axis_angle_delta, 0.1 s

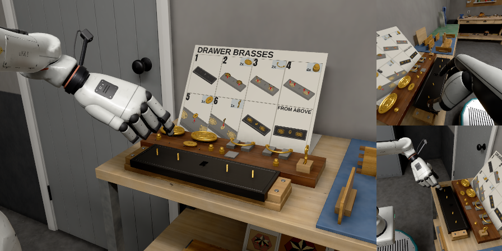R 513 49 142, 60 -2 -80, -2 -100 0, 63, tips 22 8 177, 22 122 178, 9 62 105, -14 57 94, -30 56 85. Base. Camera -158 -458 471, 80 47 -37, 50 -87 -3

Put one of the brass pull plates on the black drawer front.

position: 0.0 0.0 0.0; rotation: -0.25 -0.89 0.37 0.1; gripper: 6.2; thumb: 0.0 -0.1 0.0; index: 0.0 -0.1 0.0; middle: 0.0 0.0 0.1; ring: 0.1 0.0 0.0; little: 0.0 -0.1 0.0
base: 0.0 0.0 0.0
